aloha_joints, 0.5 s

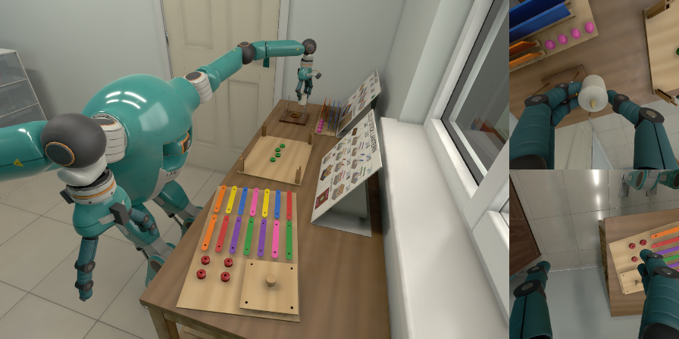R joints 116 122 -67 111 113 -104 -70, 365 -471 251, 0 0 -100, 0 100 0, 126, tips 0 -75 146, 12 74 147, -12 74 147. L joints 123 108 -98 57 -75 93 -134, 425 692 177, 1 0 -100, -33 -94 -1, 32, tips 0 25 145, 12 -25 146, -12 -24 146. Torso joints 344. Base. Camera 698 -679 666, -29 77 -57, 93 37 3
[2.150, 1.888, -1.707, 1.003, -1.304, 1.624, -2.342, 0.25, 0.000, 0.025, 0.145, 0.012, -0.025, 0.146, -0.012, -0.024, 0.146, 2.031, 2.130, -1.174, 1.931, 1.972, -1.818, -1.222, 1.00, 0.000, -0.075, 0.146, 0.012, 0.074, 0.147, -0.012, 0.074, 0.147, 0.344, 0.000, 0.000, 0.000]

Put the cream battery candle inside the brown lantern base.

[2.153, 1.890, -1.705, 1.009, -1.308, 1.627, -2.337, 0.14, 0.000, 0.012, 0.141, 0.012, -0.015, 0.143, -0.012, -0.015, 0.144, 2.030, 2.133, -1.177, 1.929, 1.971, -1.816, -1.226, 1.00, 0.000, -0.075, 0.146, 0.012, 0.074, 0.147, -0.012, 0.074, 0.147, 0.344, 0.002, 0.056, 0.053]
